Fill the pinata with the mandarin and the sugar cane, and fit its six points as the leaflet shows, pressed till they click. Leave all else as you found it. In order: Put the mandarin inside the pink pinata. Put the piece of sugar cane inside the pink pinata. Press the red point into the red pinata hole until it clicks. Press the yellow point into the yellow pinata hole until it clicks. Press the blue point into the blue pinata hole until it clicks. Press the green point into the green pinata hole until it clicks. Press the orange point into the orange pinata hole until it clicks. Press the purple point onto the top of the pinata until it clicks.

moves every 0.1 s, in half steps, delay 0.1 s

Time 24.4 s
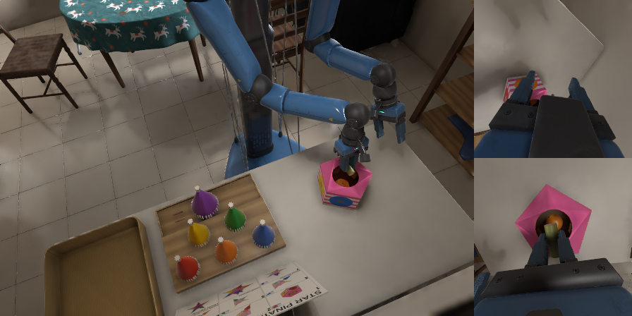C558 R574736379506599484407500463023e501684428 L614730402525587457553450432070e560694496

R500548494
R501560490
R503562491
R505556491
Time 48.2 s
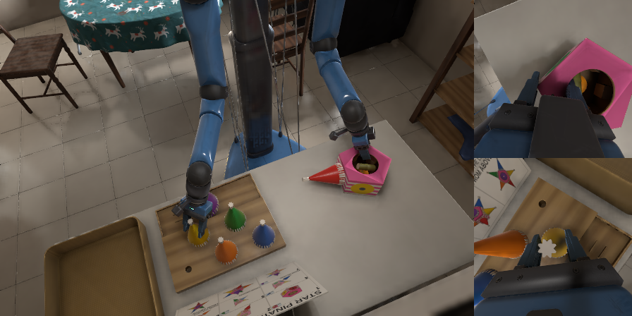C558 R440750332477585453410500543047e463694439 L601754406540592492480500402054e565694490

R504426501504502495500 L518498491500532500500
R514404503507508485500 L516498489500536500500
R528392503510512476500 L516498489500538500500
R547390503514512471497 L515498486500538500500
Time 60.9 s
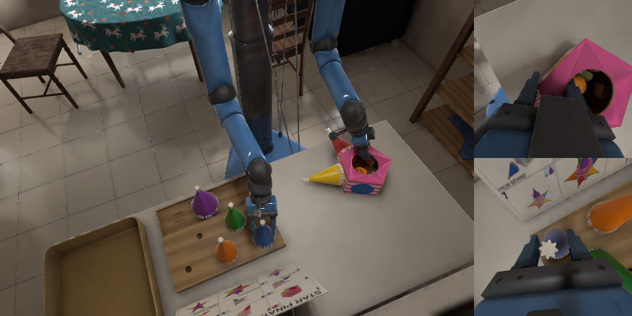C558 R500750328502585447400500496054e470693434 L600754406540591491480500402054e565694490

R500498500500500500497
hold
R500500500500500500497
hold
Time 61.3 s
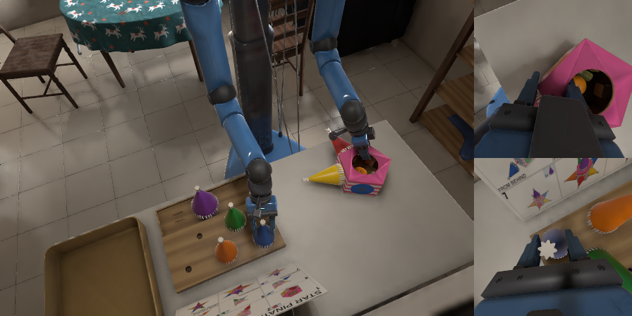C558 R500750328502585447400500496048e470693434 L600754406540591491480500402054e565694490

R500484500500500500497 L503500497500506500500
R500458500 L513500494500522500500
R503444509506504494500 L518500491500534500500
R511444523515514486497 L518500491500536500500
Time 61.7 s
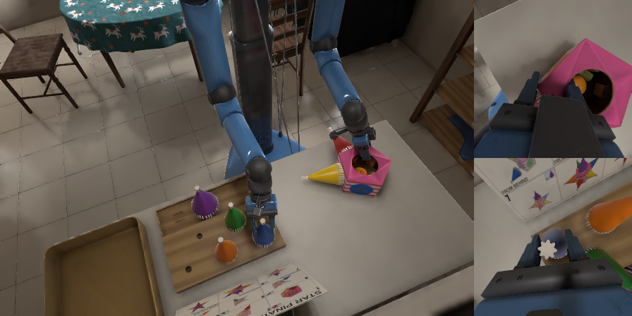C558 R500744329502585448400500497047e470693434 L602754405539591487469500405054e565694491

R520450534523520482500 L518500489500536500500
R527458545526522479500 L518500485500538500500
R532470551527524477500 L516500482500538500500
R535482554529524476500 L514500484500538500500
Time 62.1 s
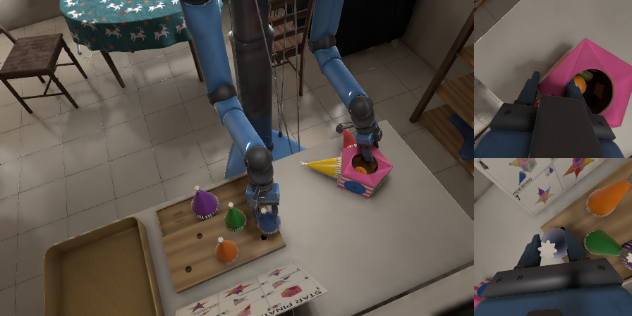C558 R503735336507591459401512510047e471693433 L605754403534591478447500416054e564694492

R536492556529524476500 L512500483500538500500
R536502556527524477500 L513500481500536500500
R535510554527522477500 L511500480501536498500
R534516549528522478500 L509500480501538498500
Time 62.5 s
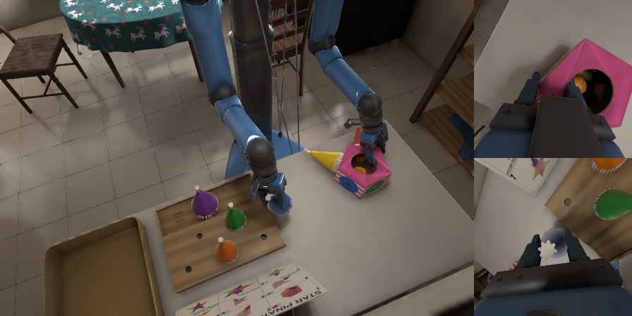C558 R511732348518596476408525532047e471693434 L608754399526591469425500434054e564694491

R533518547528524478500 L509500480501538498500
R533522547527524477500 L508500477501538498500
R532524544527524477500 L505500478501538498500
R532524542527524477500 L503500480501538498500
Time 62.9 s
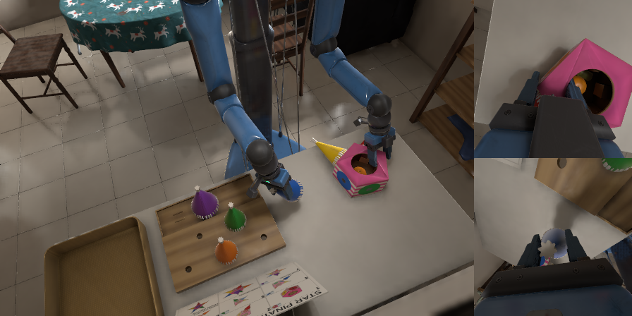C558 R518736358531595492421530553047e470693436 L610754394517591463409500458054e565694487

R533526540527524477500 L503500480501534498500
R533528540527522475500 L500500481501530498500
R532530538527522475500 L500500487501522498500
R533530534525524477500
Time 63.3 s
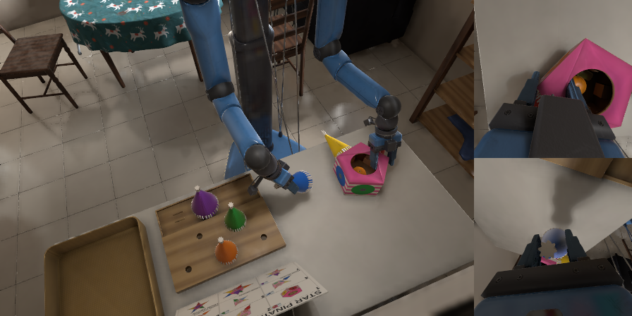C558 R525742367547588504437530572047e468694439 L610754389507591460401500483054e568694482

R533530534525524477500
R533532534527524477500 L500500500
R534534532527524477500
R536536531527522477500
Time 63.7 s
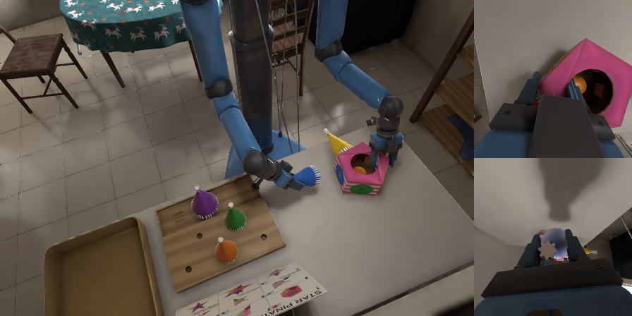C558 R533749375562577511457523587047e467694443 L610754389505591460401500487054e568694482

R539536530525522477500
R540536526524522478500
R539534523523520480500
R535528516518518483500
